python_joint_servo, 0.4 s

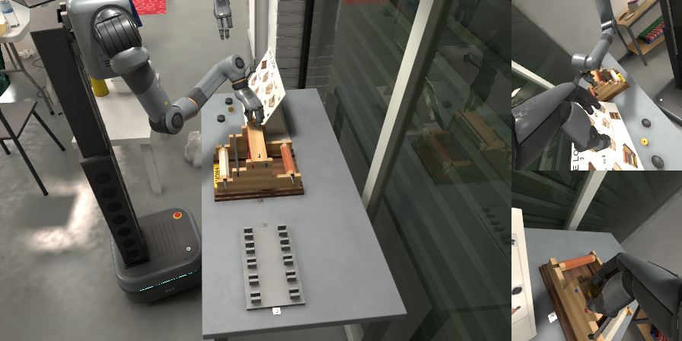R joints 11 9 -37 92 -21 -110 108, 491 -167 209, 0 0 -100, 25 -97 0, 25, tips 17 25 124, 25 68 125, 6 66 123, -14 43 58. L joints 40 77 -39 105 120 -71 -72, 513 238 390, 7 -8 -99, 16 98 -7, 52, tips 17 -12 124, 27 -81 125, 6 -81 125, -13 -40 66. Torso joints 900. Base. Camera 43 -1276 1105, 27 66 -70, 93 -38 0
right.servo_j([0.198, 0.157, -0.648, 1.613, -0.369, -1.913, 1.889])
right.gripper.move(0.025)
right.move_thumb(0.017, 0.025, 0.124)
right.move_index(0.025, 0.068, 0.125)
right.move_middle(0.006, 0.066, 0.123)
right.move_ring(-0.014, 0.043, 0.058)
left.servo_j([0.699, 1.337, -0.687, 1.840, 2.092, -1.231, -1.260])
left.gripper.move(0.052)
left.move_thumb(0.017, -0.012, 0.124)
left.move_index(0.027, -0.081, 0.125)
left.move_middle(0.006, -0.081, 0.125)
left.move_ring(-0.013, -0.040, 0.066)
torso.move(0.900)
base.move(0.000, 0.000, 0.000)

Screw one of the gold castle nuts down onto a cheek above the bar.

right.servo_j([0.197, 0.159, -0.649, 1.615, -0.369, -1.912, 1.883])
right.gripper.move(0.035)
right.move_thumb(0.017, 0.021, 0.124)
right.move_index(0.026, 0.073, 0.125)
right.move_middle(0.006, 0.072, 0.124)
right.move_ring(-0.013, 0.041, 0.064)
left.move_thumb(0.017, -0.013, 0.124)
